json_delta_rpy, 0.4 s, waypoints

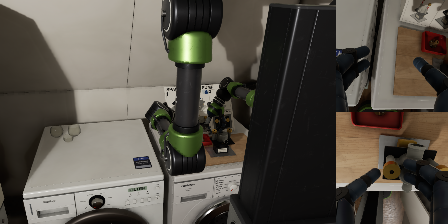R 621 -69 135, 2 -6 -100, 25 -97 7, 35, tips 0 -26 145, 12 26 147, -12 25 146. L 564 174 183, 67 -6 -74, 13 -97 19, 67, tips 0 43 145, 12 -41 146, -12 -42 147. Base. Camera -576 375 772, 91 -15 -40, -15 -99 3

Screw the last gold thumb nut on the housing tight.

{"right": {"position": {"x": -0.8, "y": -1.6, "z": 1.2}, "rotation": {"roll": 0.3, "pitch": 0.1, "yaw": 65.6}, "grip": 0.28, "thumb": {"thumb_x": 0.0, "thumb_y": -0.6, "thumb_z": 0.1}, "index": {"index_x": 0.0, "index_y": 0.5, "index_z": -0.1}, "middle": {"middle_x": 0.0, "middle_y": 0.6, "middle_z": -0.1}}, "left": {"position": {"x": -0.1, "y": 0.3, "z": -0.1}, "grip": 0.54, "index": {"index_x": 0.0, "index_y": -1.1, "index_z": 0.0}, "middle": {"middle_x": 0.0, "middle_y": -1.1, "middle_z": 0.1}}, "base": {"forward": -0.1, "left": 0.1, "turn_left": 0.0}}
